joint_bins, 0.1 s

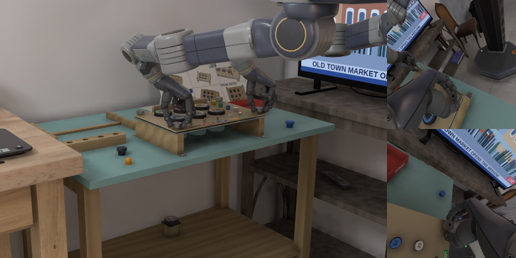R joints 4 77 -82 44 53 -115 141, 575 -159 93, 0 0 -100, -27 -96 0, 23, tips 15 27 124, 24 65 126, 7 64 125, -10 43 56, -22 42 50. L joints 16 79 -82 26 112 -99 -114, 577 160 93, 0 0 -100, 56 83 0, 23, tips 16 -27 124, 24 -66 126, 6 -65 125, -10 -43 56, -22 -42 51. Torso joints 573. Base. Camera -641 1024 500, 77 -58 -27, -60 -80 1

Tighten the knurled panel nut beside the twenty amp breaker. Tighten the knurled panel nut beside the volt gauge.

138 128 121 149 123 136 111 88 128 129 128 128 128 128 128 128 128 128 128 129 129 126 130 146 125 124 156 132 151 162 87 128 128 129 128 128 128 128 128 128 128 128 129 128 128 128 128 128 128 128
